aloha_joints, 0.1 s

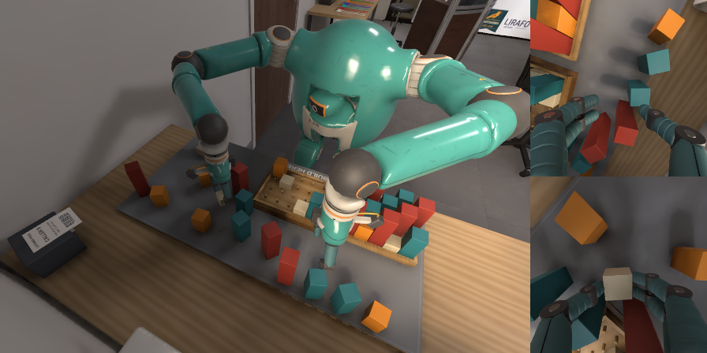R joints 100 58 -71 92 -91 87 0, 551 -169 835, 0 1 -100, -56 -83 0, 33, tips 0 -26 145, 12 24 147, -12 24 146. L joints 124 50 -94 68 -71 84 64, 618 150 920, -1 0 -100, 93 36 -1, 54, tips 0 36 145, 12 -35 147, -12 -35 146. Torso joints 396. Base. Camera 900 151 1406, -61 -31 -73, -48 88 2
[2.156, 0.869, -1.633, 1.184, -1.240, 1.474, 1.109, 0.43, 0.000, 0.036, 0.145, 0.012, -0.035, 0.147, -0.012, -0.035, 0.146, 1.745, 1.011, -1.236, 1.603, -1.593, 1.517, 0.000, 0.26, 0.000, -0.026, 0.145, 0.012, 0.024, 0.147, -0.012, 0.024, 0.146, 0.396, 0.000, 0.000, 0.000]

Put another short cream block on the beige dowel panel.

[2.119, 0.788, -1.637, 0.972, -1.248, 1.483, 1.038, 0.43, 0.000, 0.036, 0.145, 0.012, -0.036, 0.147, -0.012, -0.035, 0.146, 1.816, 1.014, -1.202, 1.602, -1.539, 1.595, -0.003, 0.14, 0.000, -0.009, 0.139, 0.012, 0.011, 0.142, -0.012, 0.011, 0.143, 0.396, 0.000, 0.000, 0.000]
